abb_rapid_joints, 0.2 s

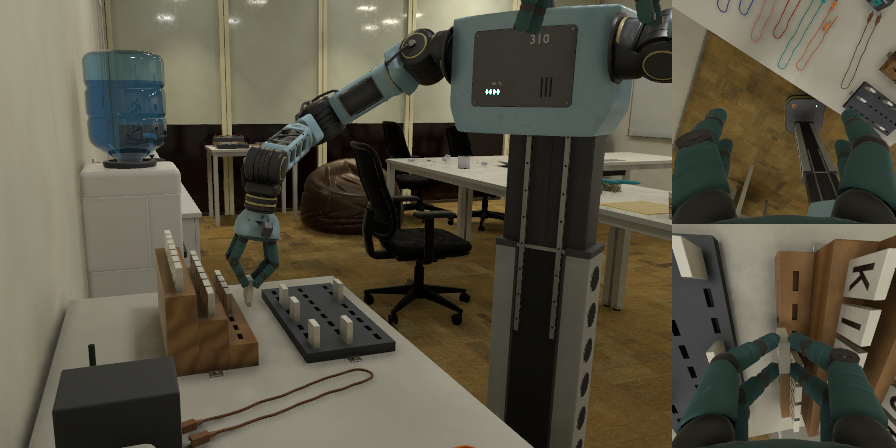R joints 26 57 -45 93 51 -74 59, 474 -368 131, 15 -9 -99, 84 -51 17, 6, tips 19 -11 130, 19 11 131, -19 11 131, -19 -11 131. L joints 138 36 -122 78 -54 98 -56, 503 232 562, 0 0 -100, 0 -100 0, 112, tips 19 66 131, 19 -66 131, -19 -66 131, -19 66 131. Torso joints 822. Base. Camera 1219 461 468, -76 -62 -20, -64 77 1
T_ROB_R: MoveAbsJ [26.5,57.0,-44.9,93.1,50.8,-73.8,59.2], vmax, fine, tool0;
T_ROB_R: g_MoveTo 6.1;
T_ROB_R: Set_thumb [18.8,-11.0,130.3];
T_ROB_R: Set_index [18.6,11.4,130.8];
T_ROB_R: Set_middle [-18.6,11.2,131.0];
T_ROB_R: Set_ring [-18.6,-11.2,131.0];
T_ROB_L: MoveAbsJ [138.0,36.4,-122.0,78.3,-54.1,98.0,-56.4], vmax, fine, tool0;
T_ROB_L: g_MoveTo 111.7;
T_ROB_L: Set_thumb [18.6,66.1,131.0];
T_ROB_L: Set_index [18.6,-66.1,131.0];
T_ROB_L: Set_middle [-18.6,-66.1,131.0];
T_ROB_L: Set_ring [-18.6,66.1,131.0];
Set_torso [821.9];
Set_base [0.0,0.0,0.0];

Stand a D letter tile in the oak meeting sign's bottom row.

T_ROB_R: MoveAbsJ [28.0,54.4,-44.9,83.3,51.3,-69.9,52.4], vmax, fine, tool0;
T_ROB_R: g_MoveTo 0.0;
T_ROB_R: Set_thumb [18.8,2.1,124.2];
T_ROB_R: Set_index [18.6,-10.6,119.8];
T_ROB_R: Set_middle [-18.6,-11.4,119.0];
T_ROB_R: Set_ring [-18.6,10.9,119.6];
T_ROB_L: MoveAbsJ [138.0,36.5,-122.0,78.4,-54.1,98.0,-56.4], vmax, fine, tool0;
Set_base [0.1,0.0,0.0];
